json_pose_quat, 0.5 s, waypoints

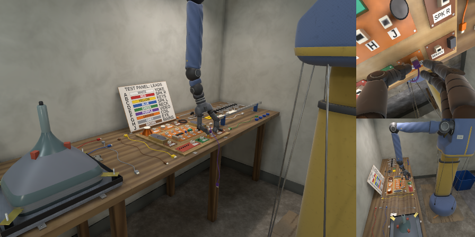R 16 -680 771, -16 33 -93, -91 32 27, 23, tips 0 -20 175, 15 26 178, -15 23 178. Base. Camera 960 195 1232, -59 -75 -29, -78 62 0
{"arm": {"position": [0.016, -0.680, 0.771], "rotation": [0.028, -0.555, 0.810, 0.187], "gripper": 0.023, "thumb": [0.000, -0.020, 0.175], "index": [0.015, 0.026, 0.178], "middle": [-0.015, 0.023, 0.178]}, "base": [0.000, 0.000, 0.000]}

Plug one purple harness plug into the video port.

{"arm": {"position": [0.018, -0.682, 0.775], "rotation": [0.029, -0.554, 0.811, 0.186], "gripper": 0.038, "thumb": [0.000, -0.037, 0.179], "index": [0.015, 0.025, 0.178], "middle": [-0.015, 0.024, 0.178]}, "base": [0.000, 0.000, 0.001]}
